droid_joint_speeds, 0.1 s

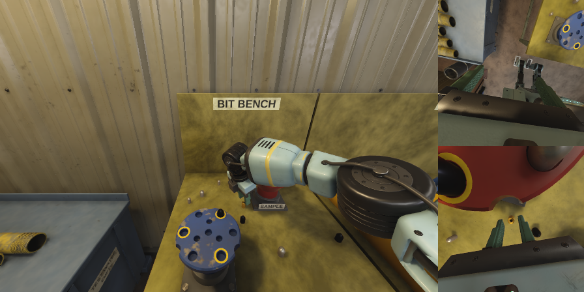R joints 130 4 -114 53 -83 81 -72, 669 -99 49, 13 -21 -97, -87 -49 -1, 30. L joints 36 133 36 113 -33 100 -138, 314 296 384, 0 0 -100, 0 -100 0, 110. Torso joints 337. Base. Head 0 24. Camera 229 0 472, 91 0 -41, 0 -100 0

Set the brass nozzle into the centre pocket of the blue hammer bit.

[-0.10, -0.02, -0.03, -0.06, -0.04, -0.07, -0.01, 0.73, 0.00, 0.00, 0.00, 0.00, 0.00, 0.00, 0.00, 0.00, 0.000, 0.000, 0.000, 0.00, 0.00, 0.00]
